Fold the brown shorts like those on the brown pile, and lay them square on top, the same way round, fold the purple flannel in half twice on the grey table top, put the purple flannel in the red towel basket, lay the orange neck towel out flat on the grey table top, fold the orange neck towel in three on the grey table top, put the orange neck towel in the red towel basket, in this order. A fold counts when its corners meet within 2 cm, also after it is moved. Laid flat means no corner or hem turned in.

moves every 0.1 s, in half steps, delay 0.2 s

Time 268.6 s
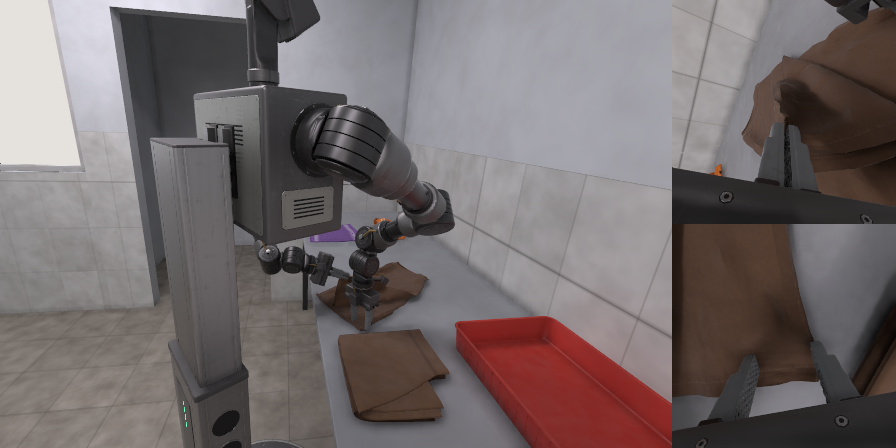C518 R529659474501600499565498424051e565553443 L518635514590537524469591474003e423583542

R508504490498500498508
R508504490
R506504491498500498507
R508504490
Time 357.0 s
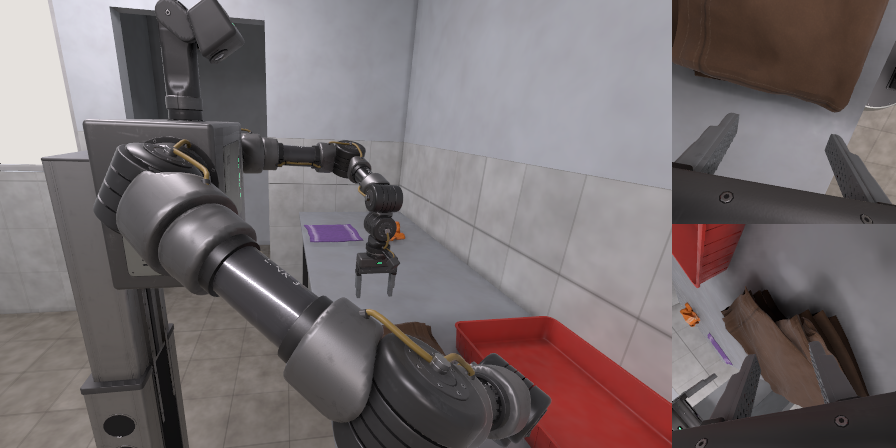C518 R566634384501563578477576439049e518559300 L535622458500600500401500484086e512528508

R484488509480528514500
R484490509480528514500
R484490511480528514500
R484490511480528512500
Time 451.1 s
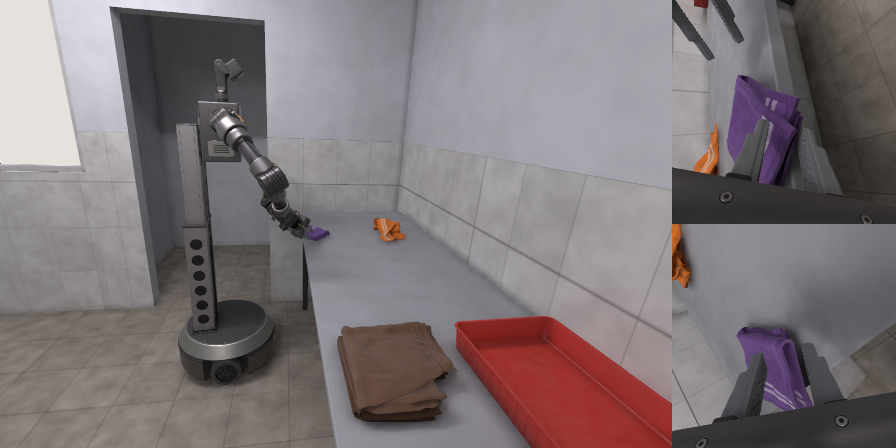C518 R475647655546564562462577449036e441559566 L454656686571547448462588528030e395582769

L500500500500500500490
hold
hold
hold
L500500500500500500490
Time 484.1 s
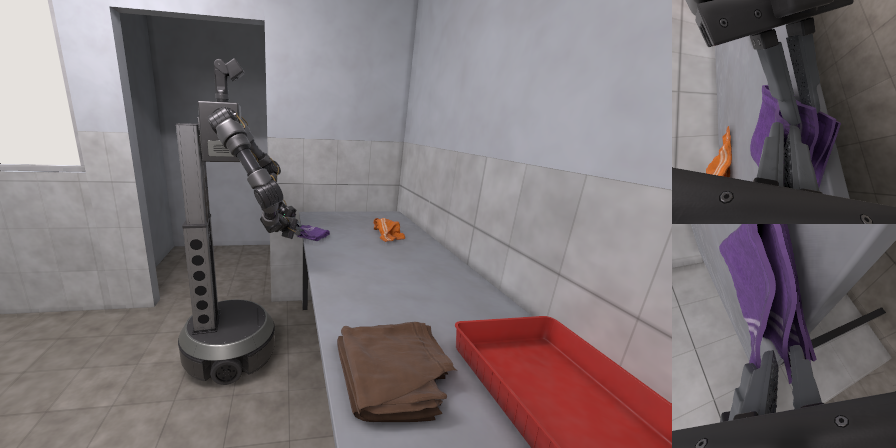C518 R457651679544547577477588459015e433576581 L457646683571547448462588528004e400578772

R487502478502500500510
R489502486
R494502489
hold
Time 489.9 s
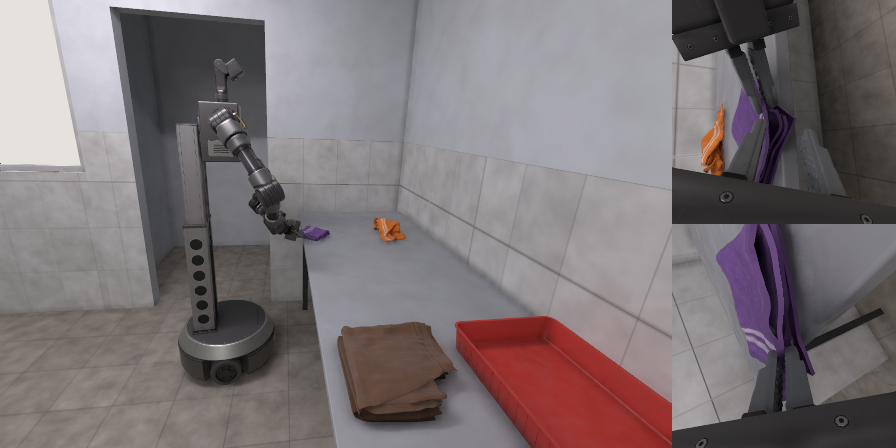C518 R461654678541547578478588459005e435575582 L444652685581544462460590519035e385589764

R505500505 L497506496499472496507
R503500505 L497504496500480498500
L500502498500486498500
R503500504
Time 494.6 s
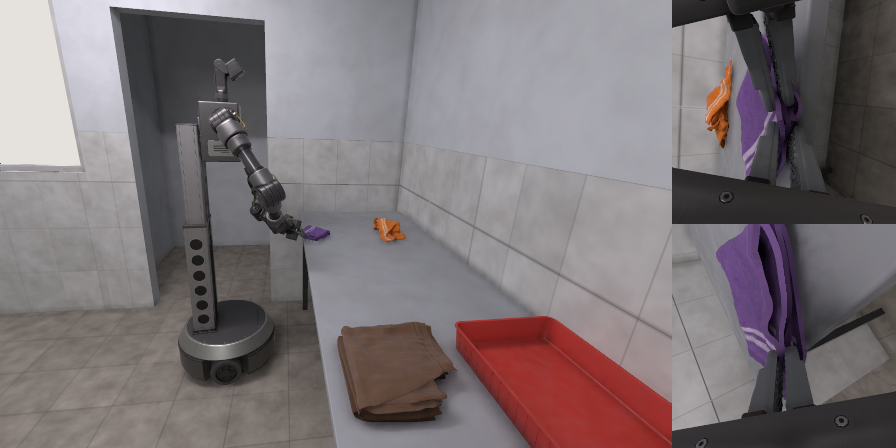C518 R462654680541547578478588458005e435575583 L458655687590540485460592507012e383593748

L498502500500500500494
L498502500500500500494
L498502500500500502495
L498502500500500502495
L498502500500500502495
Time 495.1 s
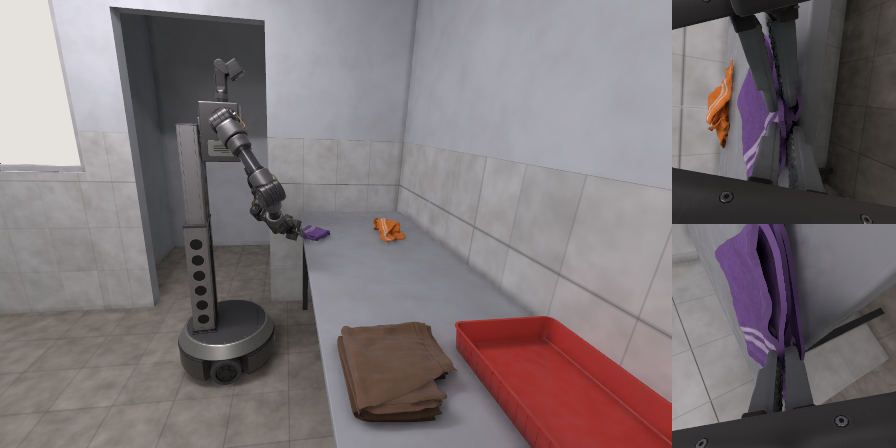C518 R462654680541547578478588458005e435575583 L459655687591540485461592506010e383593748

R502496500
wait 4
R502492502502500500511
R503488505
R503488504
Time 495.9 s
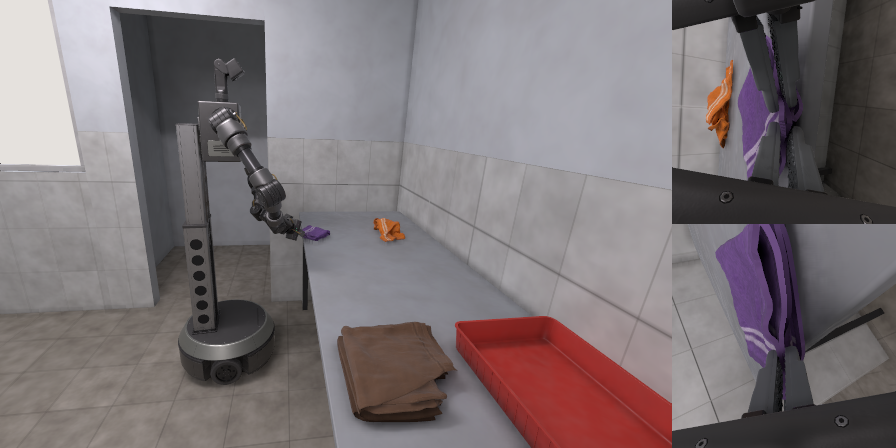C518 R462654680541547578478588458005e436575583 L459655687590540485460592506009e383593748

R500496502500500500497
L498502500
hold
hold
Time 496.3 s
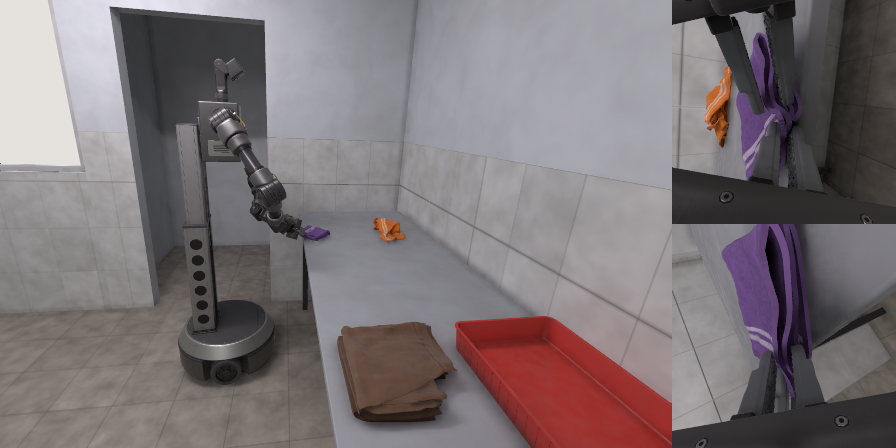C518 R462652681541547578478588458017e436575583 L458655687590541485460591506009e383593748

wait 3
R500498500
R498498498
R494498493
R491498487
R488498480
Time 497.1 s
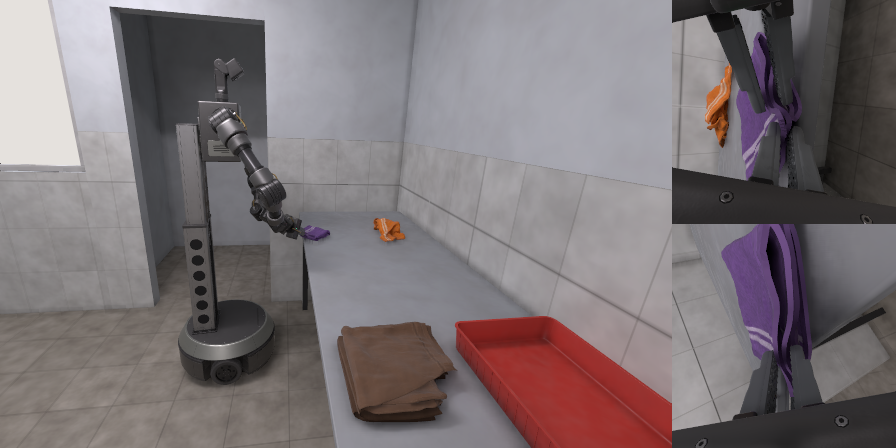C518 R462652680541547578478588458014e436575583 L458655687590540485460591506009e383593748

R484500473500500500503
R483500467
R482500461500500500507
R479496455e491488467
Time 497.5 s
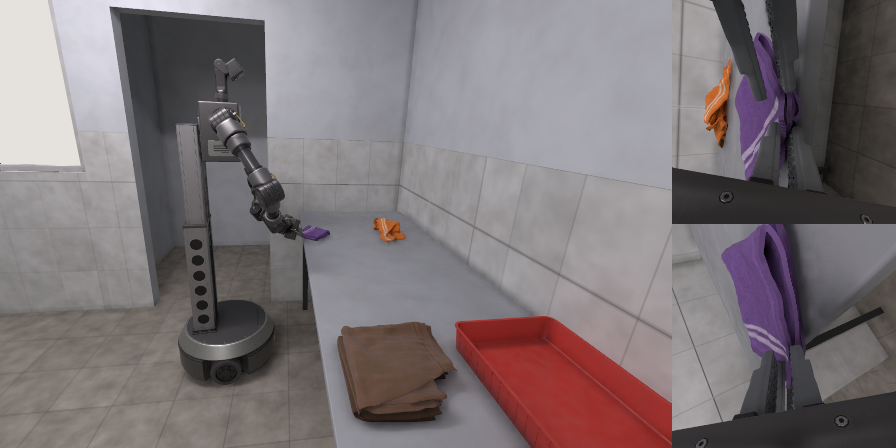C518 R460652676541547578478588458017e435574580 L458655687590541485460591507009e383593748

R477494446500500500504e490484461
R475488438e488480451
R474486430e483478444
R474484430e483476444
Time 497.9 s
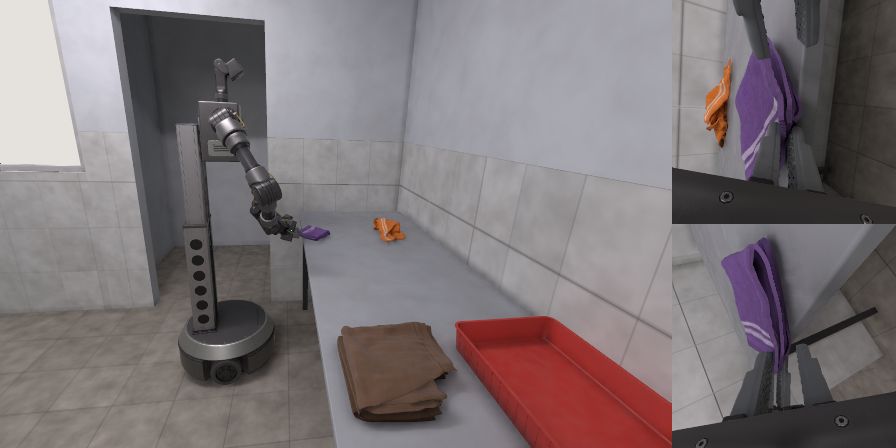C518 R456651667541547578478588458025e433572573 L458655687590541485460591507009e383593748

R476484433502500500505e484474450
R481488449
R487492468
R493496485
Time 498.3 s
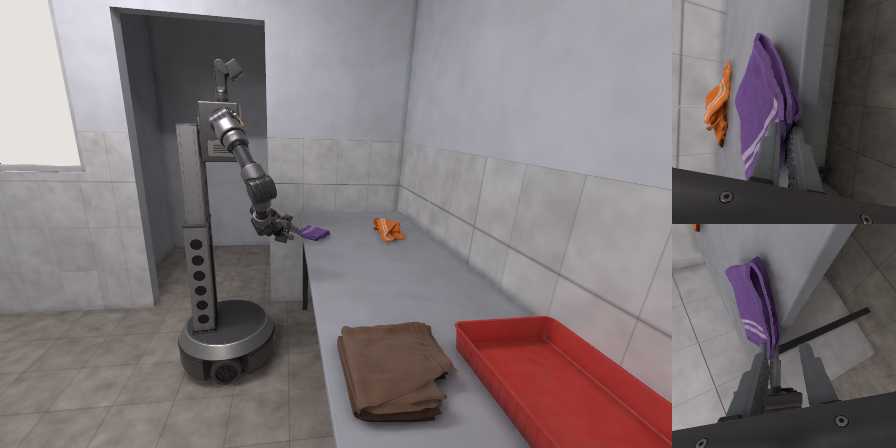C518 R451648654541547578478588459030e430567563 L458655687590541485460591507009e383593748

hold
hold
hold
L500494500
L502486500501500504500
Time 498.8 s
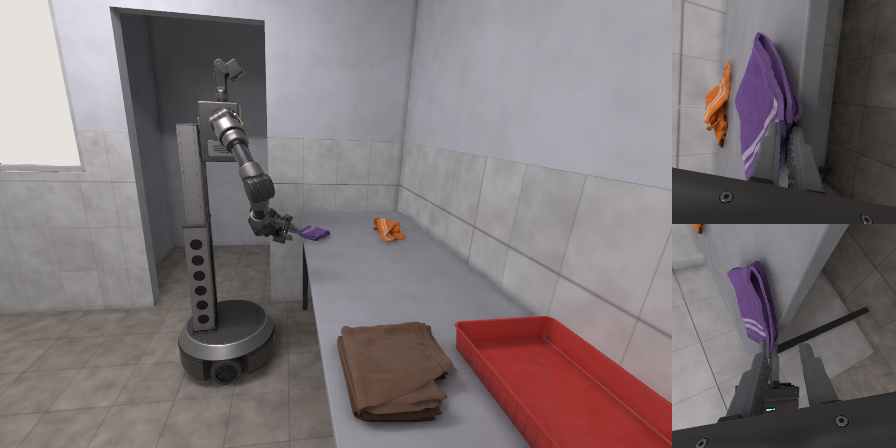C518 R450647651541546578478589459030e429565559 L458655687590541485460591507009e383593748

L504474501502500508500
L507462503502500512500
L509452502503500514500e532480538
L513446502504500518500
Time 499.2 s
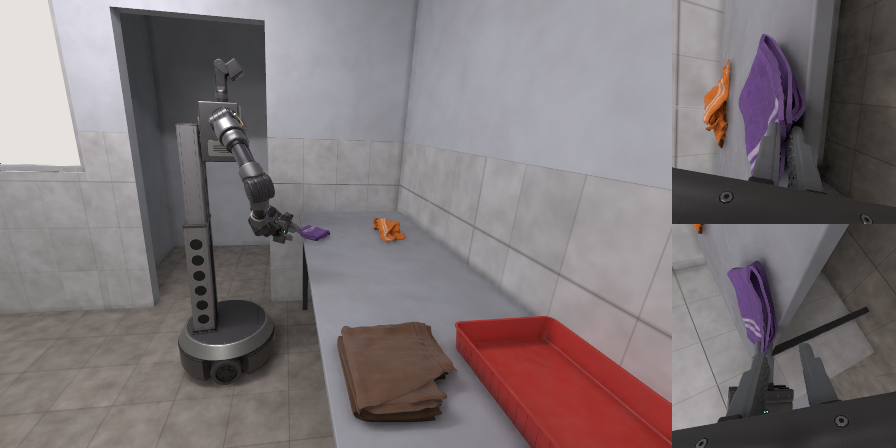C518 R450647651541546578478589459030e429565559 L459652687589544485456590507009e384592750

L515446501504500518500
L519446502502500520500
L521448504502500520500
L525446503504500520500
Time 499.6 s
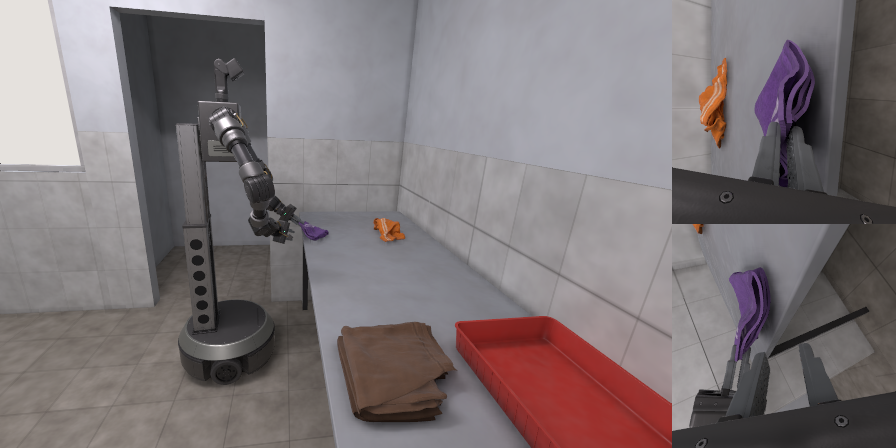C518 R450647651541546578478589459030e429565559 L461642687583554487447584509009e390588757

L527450505504500518500
L531448504502500518500
L533454503502500520500
L536456505504500520500
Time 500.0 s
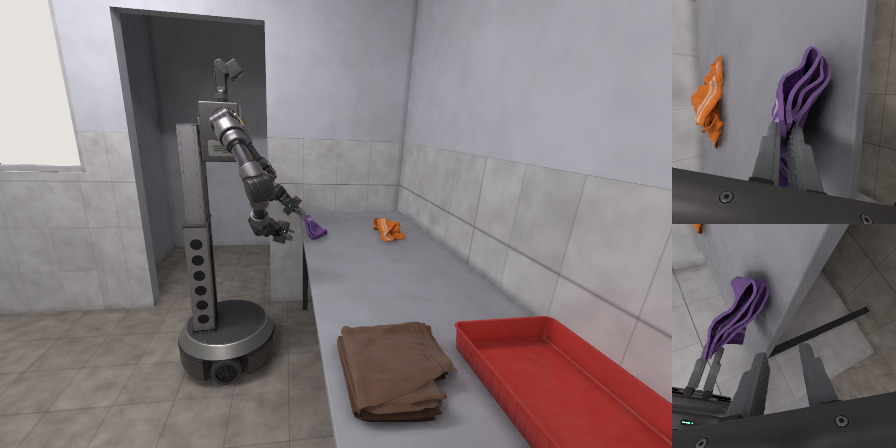C518 R450647651541546578478589459030e429565559 L466632688576564488437577511009e395584762

L538462505504500520500
L542464506504500520500
L544468507502500522500
L547472509504500522500
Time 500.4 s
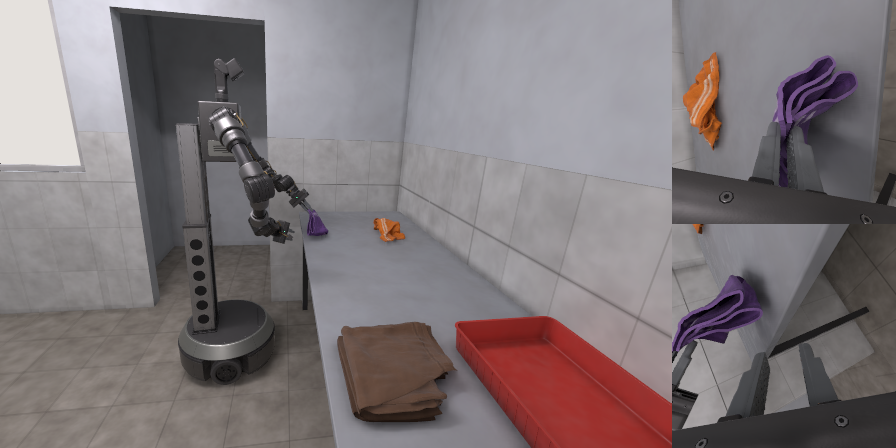C518 R450647651541546578478589459030e429565559 L473624689567574489427568512009e394585761

L544478507504500520500
L542480508503500516500
L532486506502500512500
L521492504
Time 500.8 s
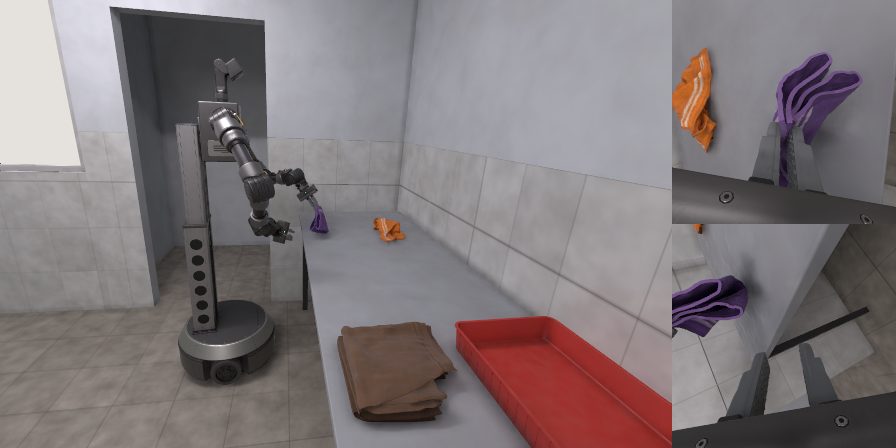C518 R450647651541546578478589459030e429565559 L482619690556582491419557514009e393588746

L509496502501500504500
hold
L500498500
hold
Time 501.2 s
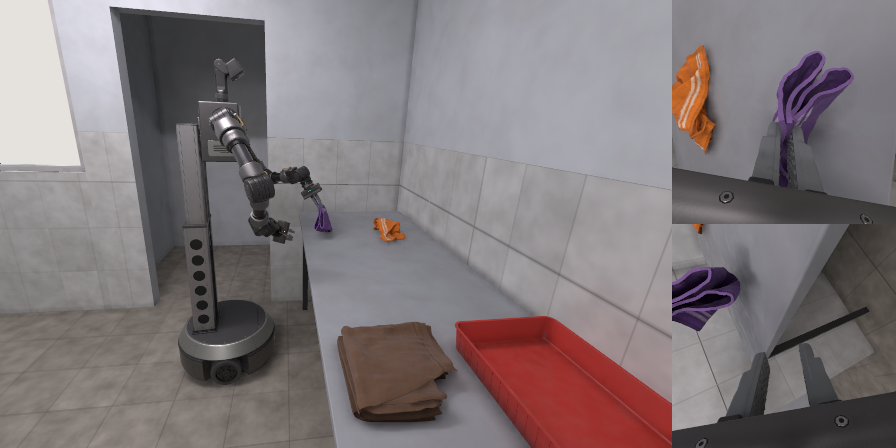C518 R450647651541546578478589459030e429565559 L486617691552585491416553514009e395587740

hold
hold
hold
hold
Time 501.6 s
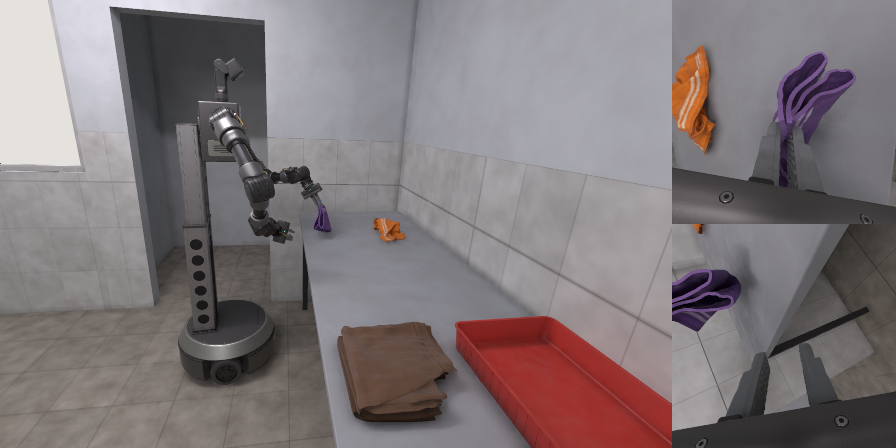C518 R450647651541546578478589459030e429565559 L486617691552585491416553514009e395587739

hold
hold
hold
hold
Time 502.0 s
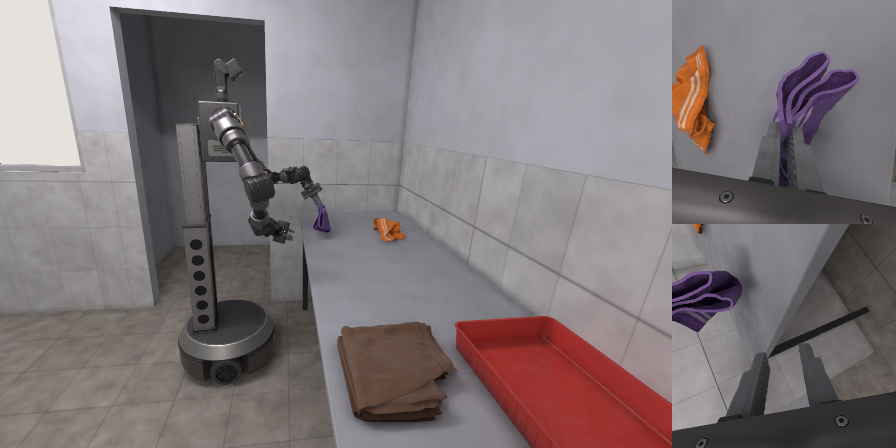C518 R450647651541546578478589459030e429565559 L486617691552585491416553514009e395587739

hold
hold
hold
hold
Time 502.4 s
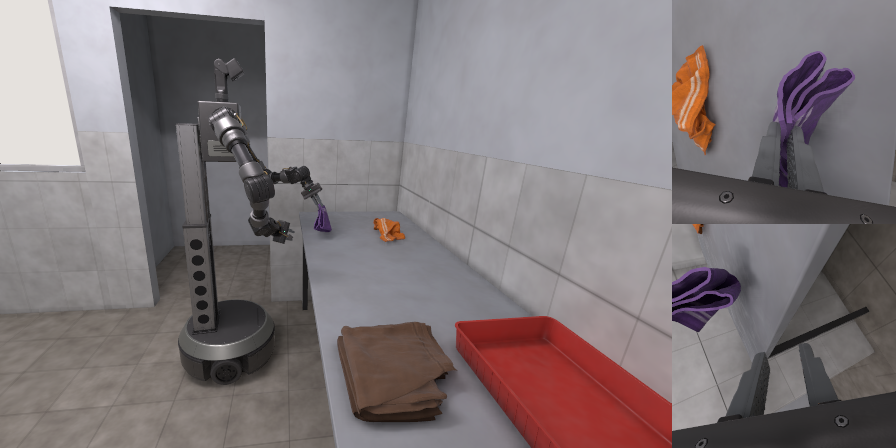C518 R450647651541546578478589459030e429565559 L486617691552585491416553514009e395587739

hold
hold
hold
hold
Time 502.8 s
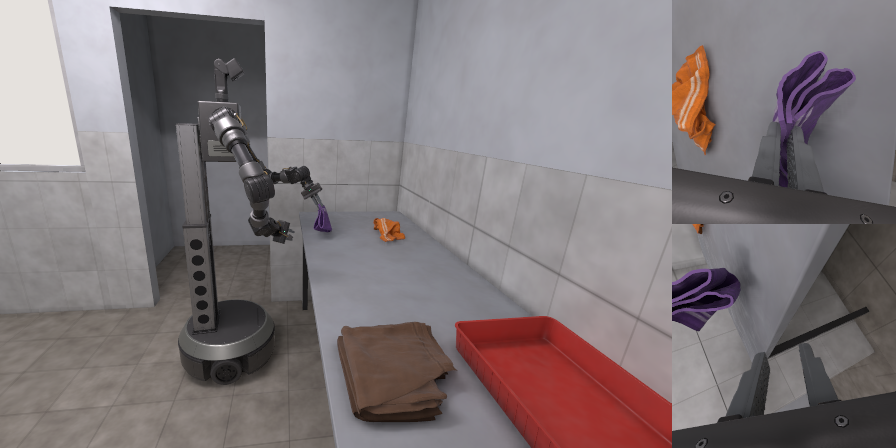C518 R450647651541546578478589459030e429565559 L486617691552585491416553514009e395587739

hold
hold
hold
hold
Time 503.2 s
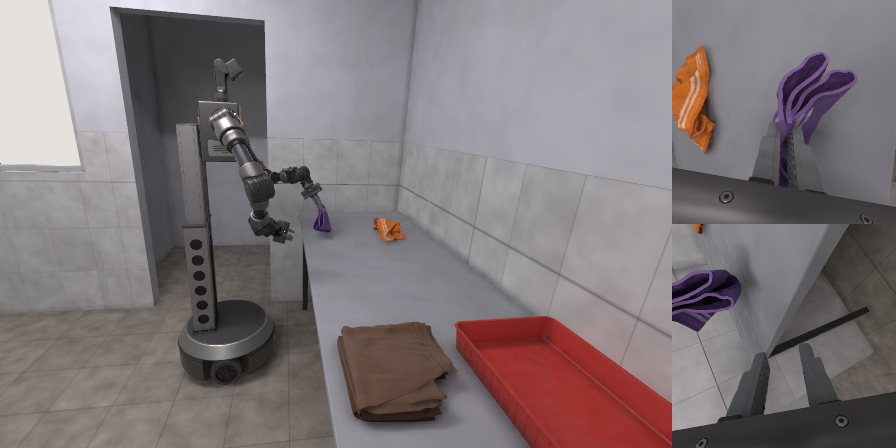C518 R450647651541546578478589459030e429565559 L486617691552585491416553514009e395587739

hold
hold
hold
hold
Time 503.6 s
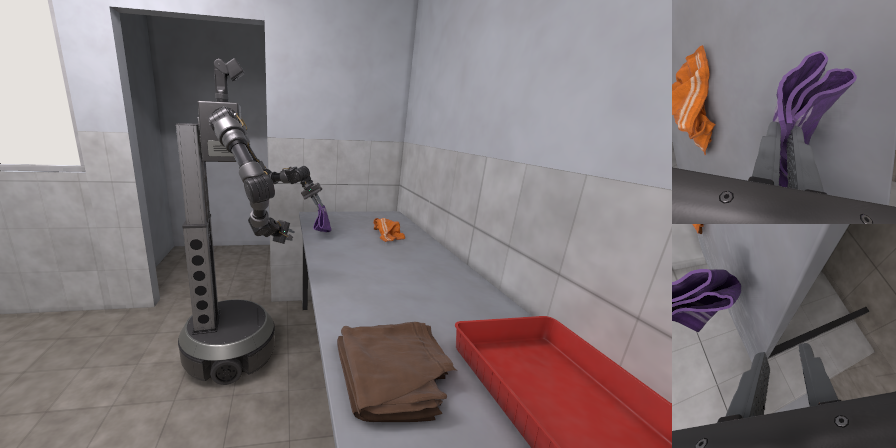C518 R450647651541546578478589459030e429565559 L486617691552585491416553514009e395587739

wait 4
L504494501499500496500
L513486502498500492500
L523476503497500484500
L530472506496500478500
